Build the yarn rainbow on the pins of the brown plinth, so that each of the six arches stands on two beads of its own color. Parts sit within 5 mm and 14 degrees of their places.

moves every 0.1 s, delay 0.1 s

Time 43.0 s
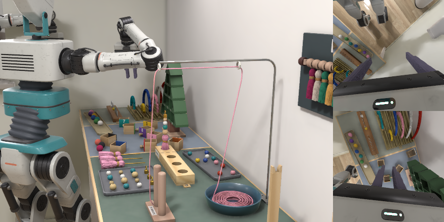C513 R458575737506597524597499478027e485543665 L342567801500600500406500535128e270512783

R529512453499509503500e479514441
R529513454499509503500e473516446
R529514454499509503500e470516451
R530515455499509503500e467511454
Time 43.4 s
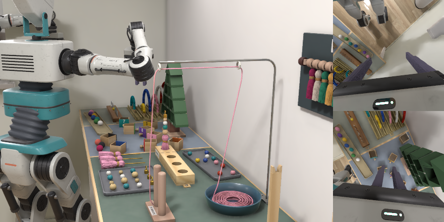C513 R471581716504597523593504465027e475550638 L342567801500600500406500535128e270512783

R530516455499509503500e463498457
R530516455499509503500e463492463
R531516455499509502500
R531517455498509502500
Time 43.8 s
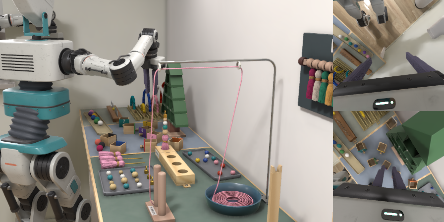C513 R486589694502598521587509451027e456551616 L342567801500600500406500535128e270512783

R530518456497509502500
R530519456497509502500e483501489
R529520456497509502500e488503493
R529521456496509501500e491502495
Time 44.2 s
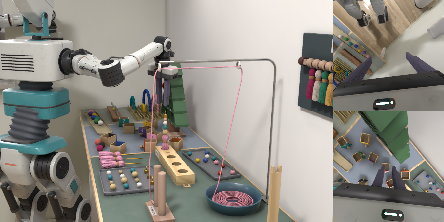C513 R497596676501598518580510441027e449551611 L342567801500600500406500535128e270512783

R529523456495509501500e495500497
R528525457495509501500e498499499
R526527457495509500500e500500500
R525528458495509500500e500500500
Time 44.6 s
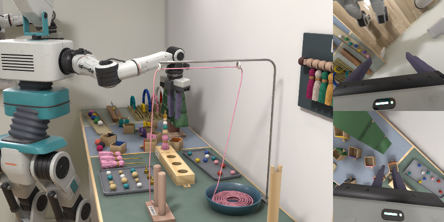C513 R511608655500599511570508429027e446552610 L342567801500600500406500535128e270512783

R524530460494508500500e505503503
R523531463494508500500
R520532467495507500500
R517529471496506500500
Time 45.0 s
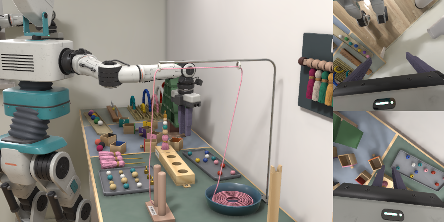C513 R519620639500600504561504421027e448553611 L342567801500600500406500535128e270512783

R512520480497504499500
R507512489498502499500
R504506495
R503503498499501500500
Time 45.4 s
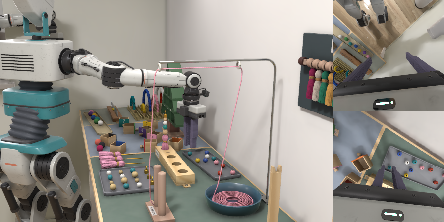C513 R524628631500600501557501418027e451554613 L342567801500600500406500535128e270512783

hold
hold
R500500500
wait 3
R499510500
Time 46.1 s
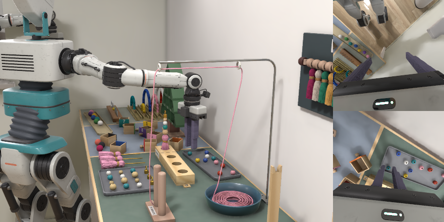C513 R524629631500600500557500418027e452554613 L342567801500600500406500535128e270512783

R499520500e500509501
R500520500e499511501
R501514500e500506501
hold
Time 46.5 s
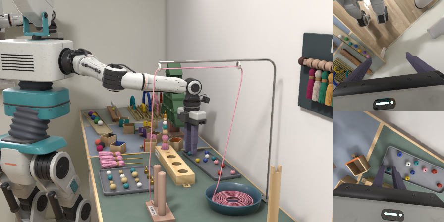C513 R524635631500600500557500418027e452557613 L342567801500600500406500535128e270512783

R500501500
hold
R500500500500500500485
hold
R500500500
